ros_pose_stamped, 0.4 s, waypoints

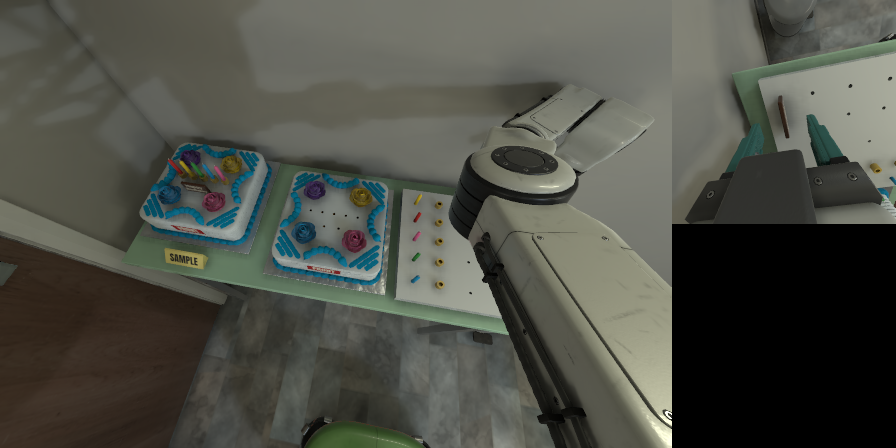R 897 -190 62, 0 0 -100, -100 0 0, 63. Base. Head 10 64. Camera 503 206 579, 43 8 -90, 17 -99 0
pose: {position: {x: 0.8968, y: -0.1903, z: 0.0619}, orientation: {x: 0.706, y: -0.709, z: -0.003, w: 0.000}}
gripper: {position: 0.0629}
base: {forward: 0.0000, left: 0.0000, turn_left: 0.000}
head: {pan: 0.173, tilt: 1.116}

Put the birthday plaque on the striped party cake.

pose: {position: {x: 0.8975, y: -0.1898, z: 0.0330}, orientation: {x: 0.706, y: -0.709, z: -0.003, w: 0.000}}
gripper: {position: 0.0229}
